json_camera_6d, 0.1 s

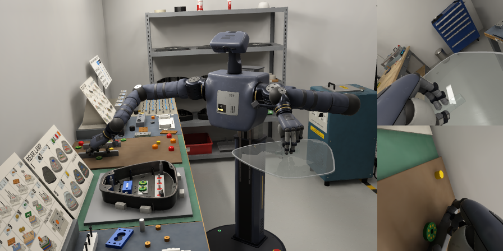R -473 155 1988, -9 69 71, -97 11 -24, 27, tips 16 18 107, 16 76 107, 6 43 74, -10 40 66, -21 39 59. L 362 90 1380, 7 99 11, -14 -10 99, 7, tips 16 -35 124, 25 -58 125, 7 -57 125, -10 -43 56, -22 -42 51. Base. Camera 734, -4 -96 -29
{"right": {"position": [-0.473, 0.155, 1.988], "rotation": [0.245, 0.712, -0.658, -0.965, 0.114, -0.236], "gripper": 0.027, "thumb": [0.016, 0.018, 0.107], "index": [0.016, 0.076, 0.107], "middle": [0.006, 0.043, 0.074], "ring": [-0.010, 0.040, 0.066], "little": [-0.021, 0.039, 0.059]}, "left": {"position": [0.362, 0.090, 1.380], "rotation": [-0.987, 0.085, -0.134, -0.142, -0.097, 0.985], "gripper": 0.007, "thumb": [0.016, -0.035, 0.124], "index": [0.025, -0.058, 0.125], "middle": [0.007, -0.057, 0.125], "ring": [-0.010, -0.043, 0.056], "little": [-0.022, -0.042, 0.051]}, "base": [0.000, 0.000, 0.000]}

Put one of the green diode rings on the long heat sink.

{"right": {"position": [-0.473, 0.168, 1.992], "rotation": [0.242, 0.733, -0.635, -0.965, 0.114, -0.235], "gripper": 0.027, "thumb": [0.015, 0.018, 0.107], "index": [0.016, 0.076, 0.108], "middle": [0.006, 0.043, 0.074], "ring": [-0.010, 0.040, 0.066], "little": [-0.021, 0.039, 0.059]}, "left": {"position": [0.362, 0.088, 1.380], "rotation": [-0.987, 0.085, -0.135, -0.142, -0.095, 0.985], "gripper": 0.000, "thumb": [0.018, -0.054, 0.117], "index": [0.022, -0.049, 0.121], "middle": [0.006, -0.046, 0.120], "ring": [-0.010, -0.043, 0.055], "little": [-0.021, -0.041, 0.052]}, "base": [0.000, 0.000, 0.000]}
